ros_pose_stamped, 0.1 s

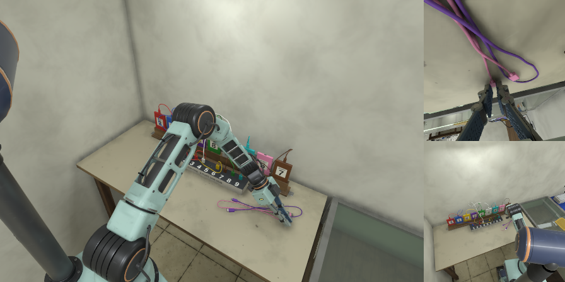R 599 -162 23, 17 -68 -71, 97 24 0, 11. Base. Camera -33 -328 865, 57 53 -62, 70 -71 3
pose: {position: {x: 0.5990, y: -0.1616, z: 0.0232}, orientation: {x: 0.570, y: 0.729, z: -0.235, w: 0.297}}
gripper: {position: 0.0108}
base: {forward: 0.0000, left: 0.0000, turn_left: 0.000}

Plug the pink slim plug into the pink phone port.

pose: {position: {x: 0.6080, y: -0.1717, z: 0.0480}, orientation: {x: 0.573, y: 0.728, z: -0.232, w: 0.297}}
gripper: {position: 0.0000}
base: {forward: 0.0001, left: 0.0001, turn_left: 0.000}
